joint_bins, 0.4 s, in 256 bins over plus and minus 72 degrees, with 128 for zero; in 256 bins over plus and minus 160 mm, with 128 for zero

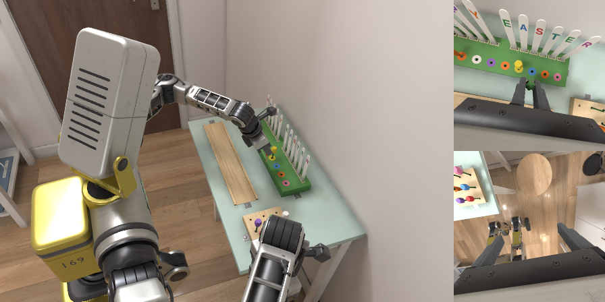R joints -11 114 35 127 122 -92 48, 298 -286 261, 0 0 -100, 0 -100 0, 110. L joints 82 46 -82 103 61 -76 55, 545 190 123, 49 -3 -87, -7 -100 -1, 15. Torso joints 349. Base. Camera 114 -502 947, 26 64 -72, 93 -37 1

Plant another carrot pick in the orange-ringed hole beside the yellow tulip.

128 128 128 128 128 128 128 255 127 133 130 108 135 138 105 1 128 128 128 128
